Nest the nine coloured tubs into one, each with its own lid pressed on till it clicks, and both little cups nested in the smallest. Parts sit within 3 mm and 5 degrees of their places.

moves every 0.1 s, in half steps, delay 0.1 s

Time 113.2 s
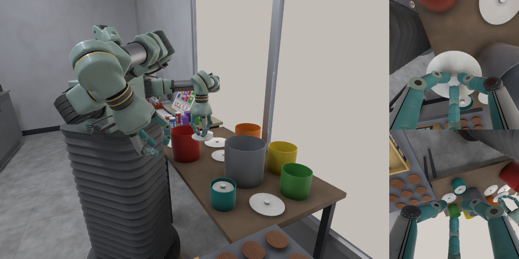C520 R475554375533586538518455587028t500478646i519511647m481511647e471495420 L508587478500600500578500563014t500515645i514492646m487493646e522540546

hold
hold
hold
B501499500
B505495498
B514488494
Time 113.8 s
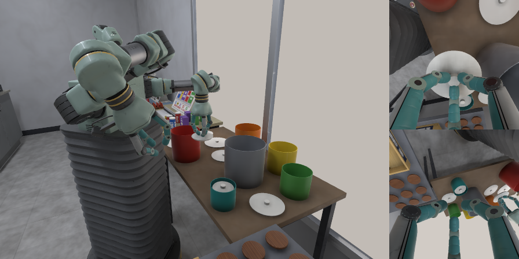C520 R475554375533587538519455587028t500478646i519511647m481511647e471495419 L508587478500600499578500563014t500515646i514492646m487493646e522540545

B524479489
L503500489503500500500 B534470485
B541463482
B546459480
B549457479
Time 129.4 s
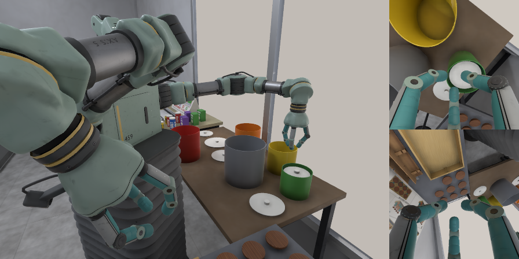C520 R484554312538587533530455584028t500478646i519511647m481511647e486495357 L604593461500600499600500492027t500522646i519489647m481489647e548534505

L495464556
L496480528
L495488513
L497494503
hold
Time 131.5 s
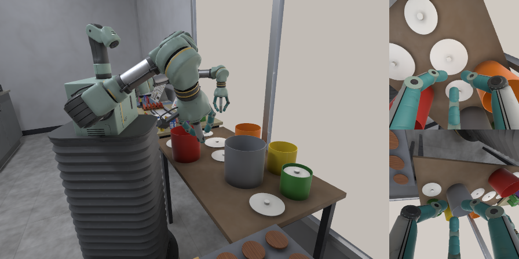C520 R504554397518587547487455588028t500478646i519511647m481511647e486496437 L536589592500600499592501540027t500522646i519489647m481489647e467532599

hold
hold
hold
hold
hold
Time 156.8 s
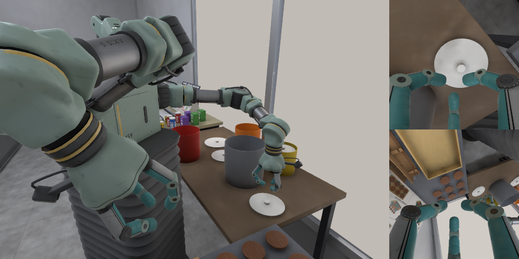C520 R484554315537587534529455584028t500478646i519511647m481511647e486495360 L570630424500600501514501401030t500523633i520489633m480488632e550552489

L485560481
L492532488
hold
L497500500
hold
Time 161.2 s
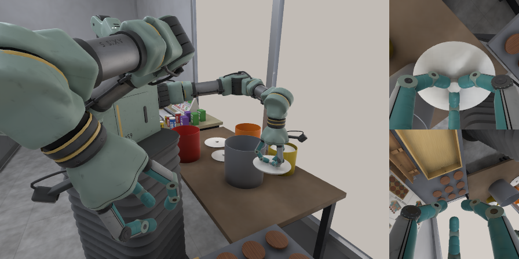C520 R484555315537586534529455584028t500478646i519511647m481511647e486495360 L572596427500600500511500401016t500516632i513492632m486492632e549531494

L557468603501510501500
L564482613501510501500
L565486617500510500500
L565488617501512499500
L564488616501512499500
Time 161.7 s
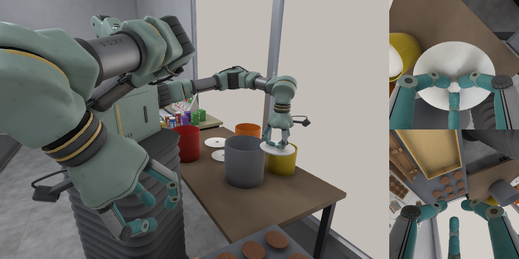C520 R484554315537587534529455584028t500478646i519511647m481511647e486495360 L586591450499600500503500400016t500516632i513492632m486492632e545529508

L564490616501512499500
L562498611501510499500
L557508603501510499500
L546528585501508499500
L534542564501508499500
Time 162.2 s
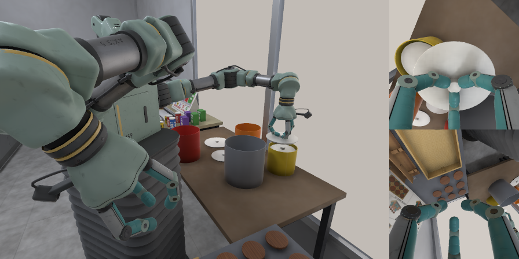C520 R484554315537587534529455584028t500478646i519511647m481511647e486495360 L599592473500600500495500400016t500516632i513492632m486492632e542529515

L518546537
L508538517
L498524504
hold
hold
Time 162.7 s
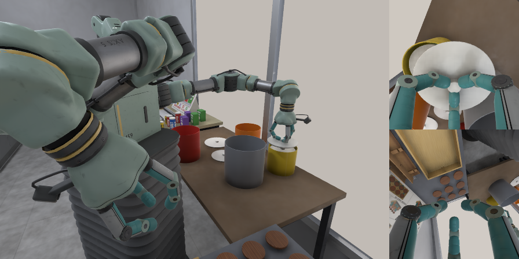C520 R484554315537587534529455584028t500478646i519511647m481511647e486495360 L602600478500600501493501400016t500516632i513492632m486492632e542533516

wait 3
L497496497
hold
hold
L496496498
hold
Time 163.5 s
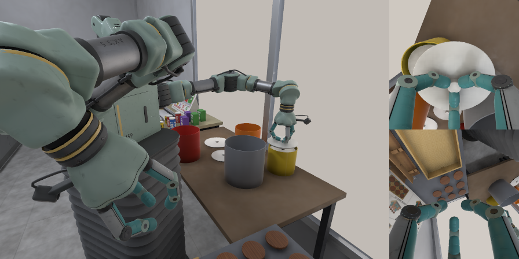C520 R484554315537587534529455584028t500478646i519511647m481511647e486495360 L601600477500600501493501400016t500516632i513492632m486492632e542533516

hold
L504506516
L514518533499500501500
L525532550
L529536558497500500500i479511481
L525532550
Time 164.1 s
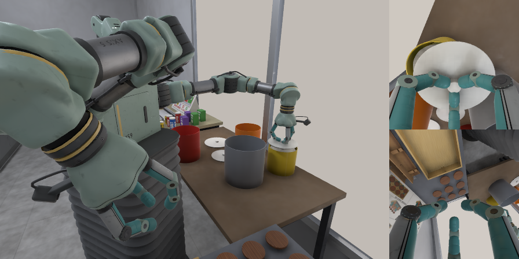C520 R484554315537587534529455584028t500478646i519511647m481511647e486495360 L605605484499600500493500400016t500516632i513492632m485492632e543536516

L517522539
L508510520
hold
Lt500489492i483508486m517510486
Lt500491493i484507488m515509488
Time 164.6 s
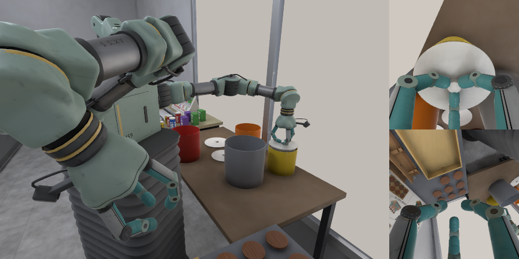C520 R484554315537587534529455584028t500478646i519511647m481511647e486495360 L608608489500600499493499400016t500516632i513492632m485492632e543538516

hold
hold
L497500500
L497502500
L497508500
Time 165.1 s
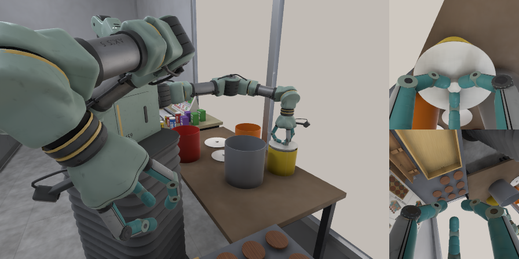C520 R484554315537587534529455584028t500478646i519511647m481511647e486495360 L608609489500600499493499400016t500516632i513492632m485492632e543538515

L497512500
L497514500
L496514498
L496512498
L496514498t500489493i484508487m516509487
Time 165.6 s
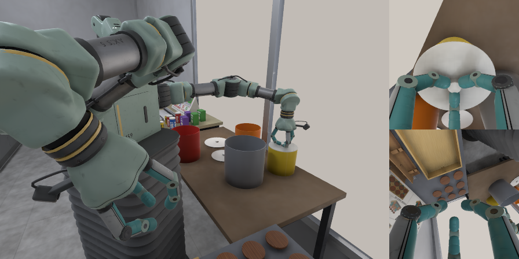C520 R484554315537587534529455584028t500478646i519511647m481511647e486495360 L608612489500600499493499400016t500516632i513492632m485492632e543540515

L494518500501500501500t500488492i482509485m518510486
L494522500t500486491i480510483m520511484
L496522501t500486491i479511483m521512483
Lt500485490i480512483
Lm521512484
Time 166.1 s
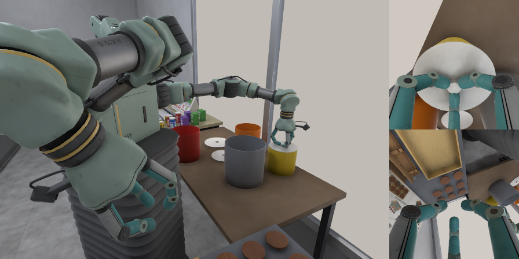C520 R484554315537586534529455584028t500478646i519511647m481511647e486495360 L608612489500600499494499400016t500516631i513492631m485492631e543540514

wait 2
L496504501
L496486501
L494466500
L494446500
L492428497t500487490i481511484m519510485
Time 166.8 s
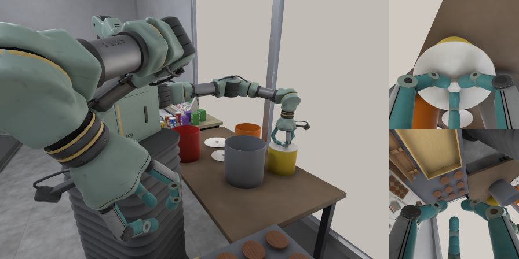C520 R485555315537587534529455584028t500478646i519511647m481511647e486495360 L608609489499600500493500400016t500516632i513493632m486492632e543538515

L489422497t500485488i479511481m520512482
L489422497
L492426497
L493428495
L493428495
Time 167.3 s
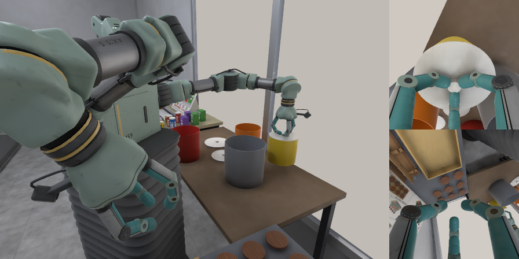C520 R484554315537587534529455584028t500478646i519511647m481511647e486495360 L607595489499600500493500400016t500516632i513493632m486492632e542531516

L493428495
L490428495
L490428495
L490428495
L492430497
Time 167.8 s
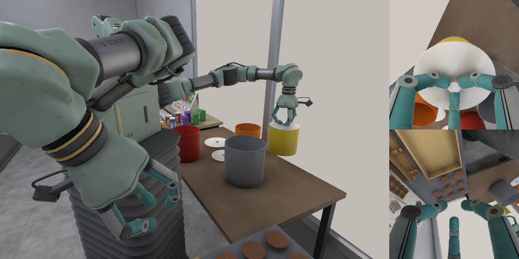C520 R484554315537587534529455584028t500478646i519511647m481511647e486495360 L606581488499600500493500400016t500516632i513493632m486492632e541524516

L492430497
L492430497
L492430497
R496498498 L492430497
L490430495
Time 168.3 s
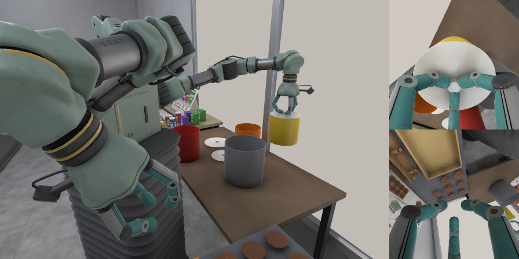C520 R484554315537587534529455584028t500478646i519511647m481511647e486495360 L605567488499600500493500400016t500516632i513493632m486492632e540517514

L492438497
L493448495
L494466497
hold
hold
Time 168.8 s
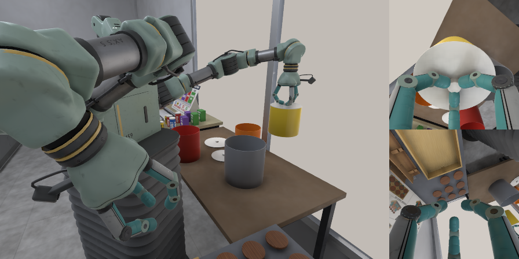C520 R484554315537587534529455584028t500478646i519511647m481511647e486495360 L605558487499600500493500400016t500516632i513493632m486492632e539512512

hold
hold
hold
L493494498
hold
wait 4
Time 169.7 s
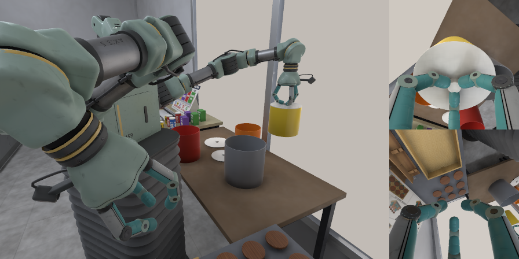C520 R484554315537587534529455584028t500478646i519511647m481511647e486495360 L605559487499600500493500400016t500516632i513493632m486492632e539512512

B499501503
B498502506
B496504509
B495505512
B494506515
B493507517
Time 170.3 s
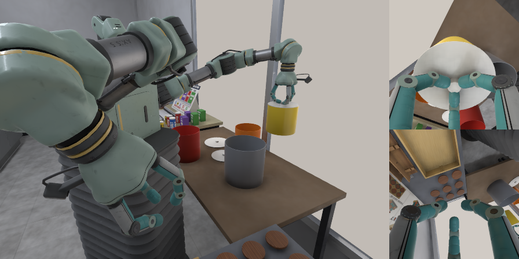C520 R487554319536587535526455585028t500478646i519511647m481511647e487495365 L602559495499600500496500400016t500516632i513493632m486492632e536512519

B492508518
B491509520
B490509522
B490509524
B490509524
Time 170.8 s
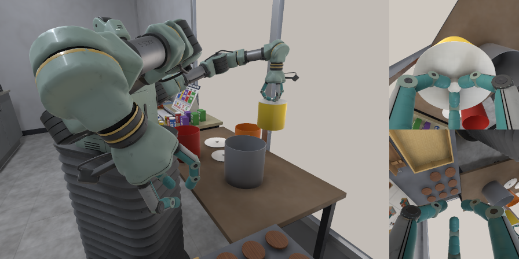C520 R493554330533587537520455587028t500478646i519511647m481511647e490495376 L595559513499600500504500400016t500516632i513493632m486492632e527512533

B490510524
B490510523
B490510523
B491509522
B491508521
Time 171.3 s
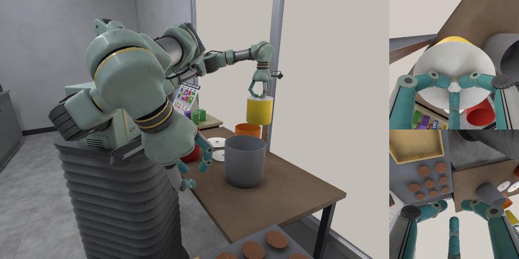C520 R499554343530587540513455588028t500478646i519511647m481511647e493495388 L586559534499600500512500401016t500516632i513493632m486492632e516512548

B492507518
B493507516
B494506514
B495504511
B497503508
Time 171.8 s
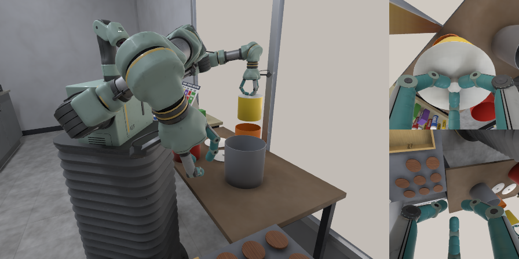C520 R503554352528587542507455589028t500478646i519511647m481511647e493495396 L577559549499600500518500402016t500516632i513493632m486492632e508512557

B498502505
hold
hold
hold
hold
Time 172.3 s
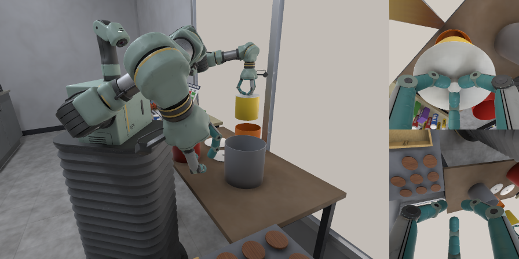C520 R504554354527587542506455589028t500478646i519511647m481511647e493495398 L576559551499600500519500402016t500516632i513493632m486492632e506512558

hold
L499508499
L503524497
L507544496
L510552496
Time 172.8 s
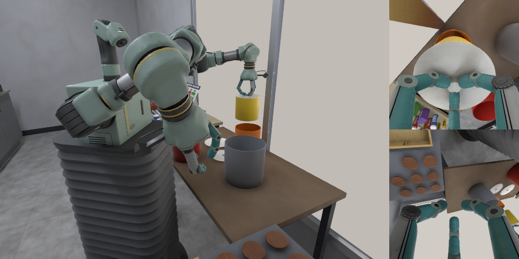C520 R503554354527587542506455589028t500478646i519511647m481511647e493495398 L576561551499600500519500402016t500516632i513493632m486492632e507514558

L509548497
L506536497
L501518499
hold
L497496497
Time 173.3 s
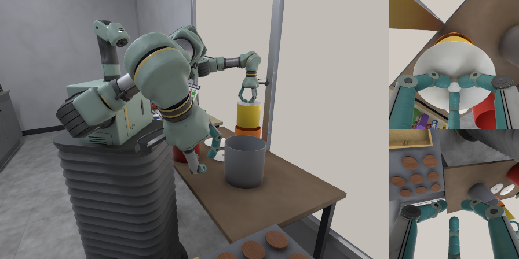C520 R504554354527587542506455589028t500478646i519511647m481511647e493495398 L579571551499600500519500402016t500516632i513493632m486492632e508519558

hold
hold
hold
Lt500485489i479510482m520513482
L496496498
L494498497501500501500
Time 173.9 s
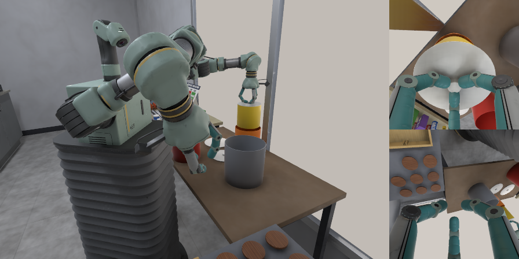C520 R504554354527587542506455589028t500478646i519511647m481511647e493495398 L579571551499600500519500402016t500516632i513493632m485492632e509519558

L494510497
L494524497
L496542498
L496554498
L496560498
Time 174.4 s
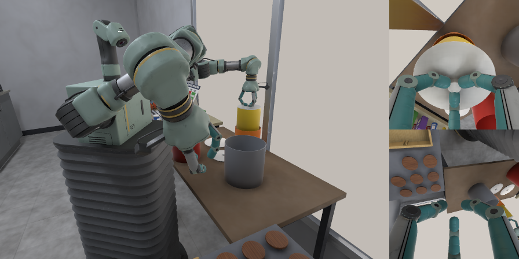C520 R504554354527587542506455589028t500478646i519511647m481511647e493495398 L579578551498600500519500402016t500516632i513492632m485492632e509522559

L496564498
L496564498
L496564498
L494564497
L496562498
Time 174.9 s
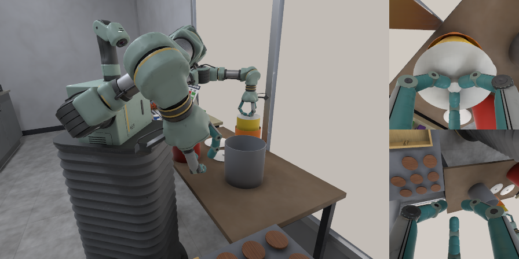C520 R504554354527587542506455589028t500478646i519511647m481511647e493495398 L579593551498600500519500402016t500516632i513492632m485492632e509530561

L496564498
L496564498
L496558498
L496548498
L496532498
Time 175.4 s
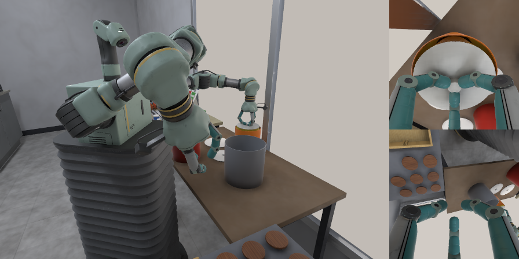C520 R504554354527587542506455589028t500478646i519511647m481511647e493495398 L579607551498600500519501402016t500516632i513492632m485492632e510537561

L497516497
hold
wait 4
L496492498
L496492501
hold
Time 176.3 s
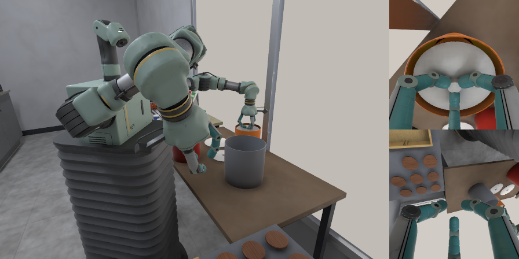C520 R504554354527587542506455589028t500478646i519511647m481511647e493495398 L579610551498600500519500402015t500516632i513492632m485492632e510539561

hold
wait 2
L496494496
L497496494
L497500494m520513480
L497502494
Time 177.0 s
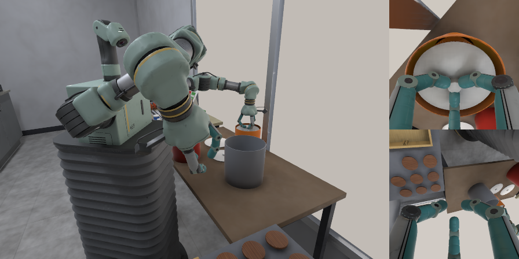C520 R504554354527587542506455589028t500478646i519511647m481511647e493495398 L579610551498600500519500402015t500516632i513492632m485492632e510539561

L497502497
L497502497t500488492i484508487m516510486
L496500498t500496497i494503496m506504496
Lt500501500i501500500m499500500
Lt500502500i502499500m498499500
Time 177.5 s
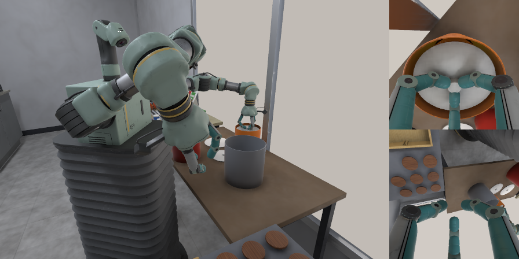C520 R503554354527587542506455589028t500478646i519511647m481511647e493495398 L579611551499600500519500402016t500516632i513492632m485492632e510539561

Lt500504500i503498500m497498500
Lt500505500i504498500m496498500
Li505497500m497497500
Lm499498501
Lt500501501i504498501
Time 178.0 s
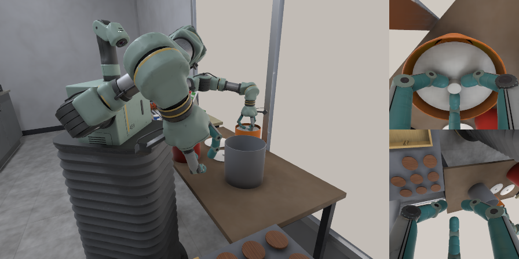C520 R504554354527587542506455589028t500478646i519511647m481511647e493495398 L579611551498600500519500402026t500522632i518490632m481490632e510540561

L496494498
L497492500
Li499500500
hold
L497494497
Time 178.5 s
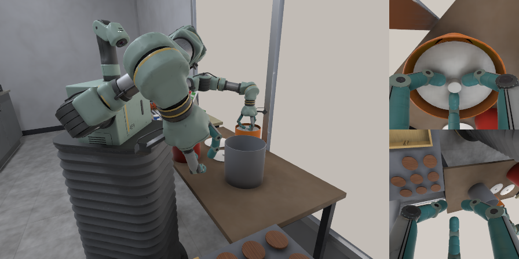C520 R504554354527587542506455589028t500478646i519511647m481511647e493495398 L579611551498600500519500402028t500522633i519488632m481489633e510539561

hold
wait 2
L496472498t500501500i501500501m499500500
L494448497
L479426489i501500500
L461426479
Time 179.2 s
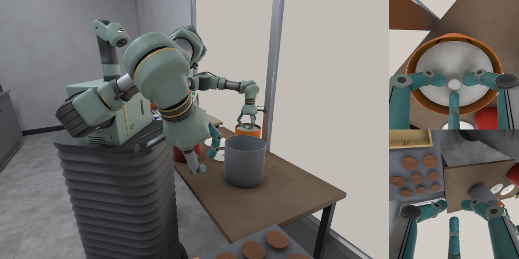C520 R504554354527587542506455589028t500478646i519511647m481511647e493495398 L579606551499600500519500402029t500523633i520489633m480489633e509536562

L435450465
L415482456500500500500
L397514445
L389530439499500499500
L384540433
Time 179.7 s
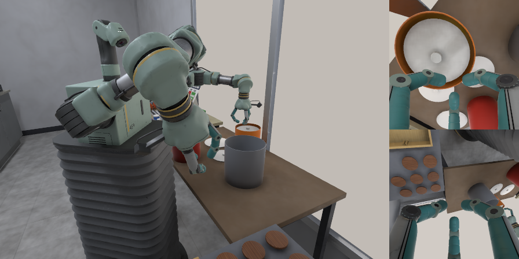C520 R503554354527587542506455589028t500478646i519511647m481511647e493495398 L564600543499600500519501402030t500523633i520489633m480489633e499534572

L385546435
L397558442
L414572454
L443594471
L468612483
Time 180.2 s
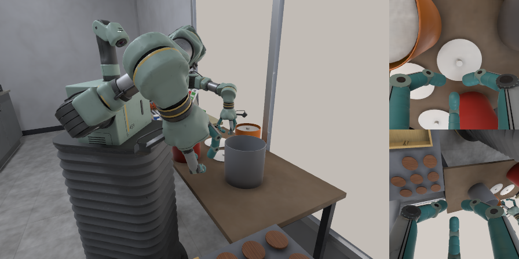C520 R503554354527587542506455589028t500478646i519511647m481511647e493495398 L543613531500600500519500402030t500523633i520489633m480489633e492540578

L486618494
L494612497
L496586498
L497560497
L496530498
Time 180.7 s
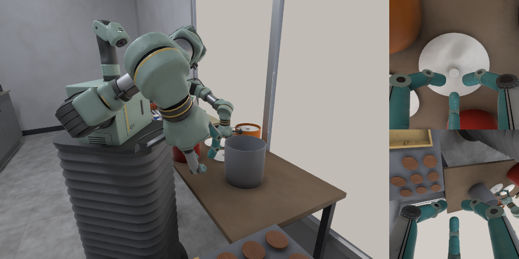C520 R504554354527587542506455589028t500478646i519511647m481511647e493495398 L540636530499600500519500402030t500523633i520489633m480489633e495549575

hold
hold
hold
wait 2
L501496499
hold
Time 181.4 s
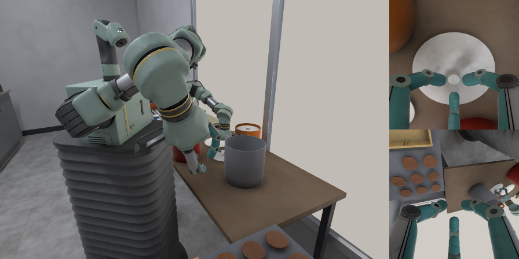C520 R504554354527587542506455589028t500478646i519511647m481511647e493495398 L540639530499600500519500402030t500523633i520489633m480489633e495550575

hold
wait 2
L499502499
L499506499
L499514499
L496516498
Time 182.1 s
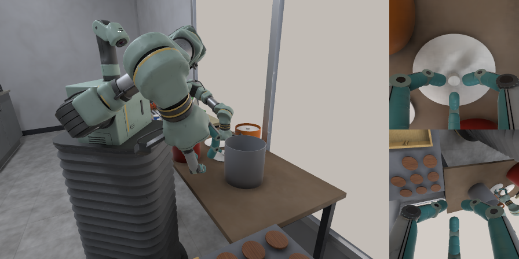C520 R503554354527587542506455589028t500478646i519511647m481511647e493495398 L541639530499600500519500402030t500523633i520489633m480489633e496550575

L496516498
L497514500
hold
hold
hold
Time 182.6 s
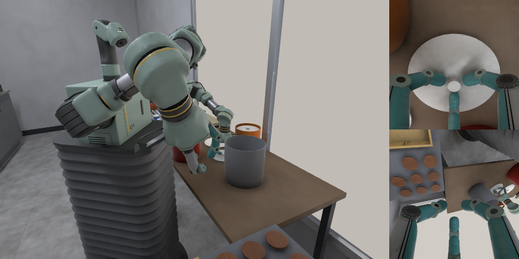C520 R504554354527587542506455589028t500478646i519511647m481511647e493495398 L541643530499600500519500402030t500523633i520489633m480489633e496552574

Lt500495500i496502500m504502500
Lt500494500m505503500
Li496502500
Lt500496500i496503500m505503500
Lt500496500i496503500m505503500
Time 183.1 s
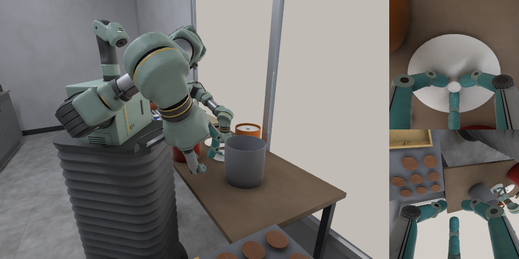C520 R503554354527587542506455589028t500478646i519511647m481511647e493495398 L541643530499600500519500402019t500517633i516491633m485491633e496552574

Lt500501499i496503500m501500499
Lt500498497i495502497m505503496
Lt500491493i487507490m514508489
Lt500487492i485508487m517510487
Lm516509488
Lt500489493
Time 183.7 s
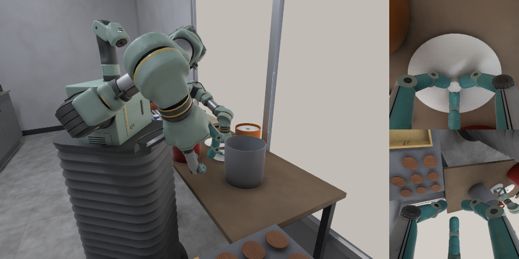C520 R504554354527587542506455589028t500478646i519511647m481511647e493495398 L541643530499600500519500402016t500517632i514492632m486492632e496552574

hold
hold
L499472499
L499444499e495474507
L499404499e488458514
L496378498e485450516
